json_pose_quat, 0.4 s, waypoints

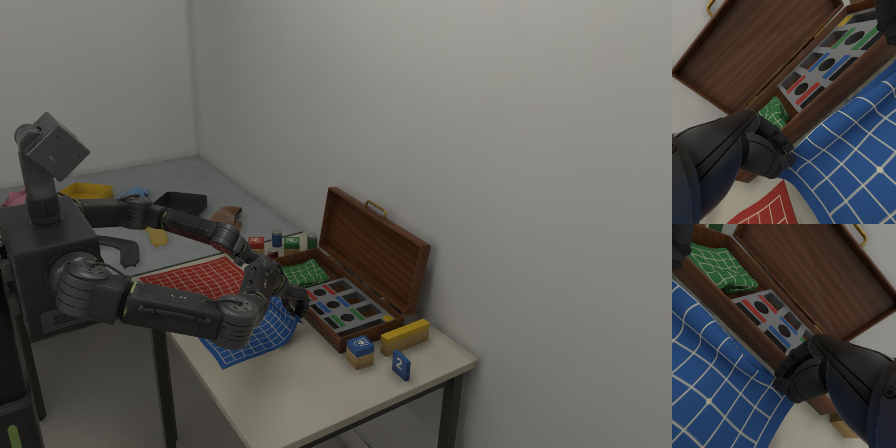R 626 -94 67, 6 0 -100, 100 5 6, 0, tips 13 36 103, 17 48 105, 4 48 105, -11 43 102, -23 45 92. L 627 101 68, 6 0 -100, -100 6 -6, 0, tips 14 -36 102, 18 -48 105, 4 -48 105, -11 -42 103, -23 -44 92. Base. Camera -119 -1412 1048, 50 75 -42, 84 -55 2
{"right": {"position": [0.626, -0.094, 0.067], "rotation": [0.020, 0.689, 0.724, 0.019], "gripper": 0.000, "thumb": [0.013, 0.036, 0.103], "index": [0.017, 0.048, 0.105], "middle": [0.004, 0.048, 0.105], "ring": [-0.011, 0.043, 0.102], "little": [-0.023, 0.045, 0.092]}, "left": {"position": [0.627, 0.101, 0.068], "rotation": [0.020, -0.687, 0.726, -0.019], "gripper": 0.000, "thumb": [0.014, -0.036, 0.102], "index": [0.018, -0.048, 0.105], "middle": [0.004, -0.048, 0.105], "ring": [-0.011, -0.042, 0.103], "little": [-0.023, -0.044, 0.092]}, "base": [0.000, 0.000, 0.000]}

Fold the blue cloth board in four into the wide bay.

{"right": {"position": [0.620, -0.095, 0.106], "rotation": [0.041, 0.673, 0.737, 0.046], "thumb": [0.015, 0.048, 0.097], "index": [0.017, 0.041, 0.102], "middle": [0.004, 0.043, 0.103], "ring": [-0.011, 0.044, 0.102], "little": [-0.023, 0.046, 0.092]}, "left": {"position": [0.622, 0.101, 0.106], "rotation": [0.042, -0.670, 0.739, -0.048], "thumb": [0.014, -0.047, 0.098], "index": [0.017, -0.038, 0.102], "middle": [0.004, -0.043, 0.103]}}
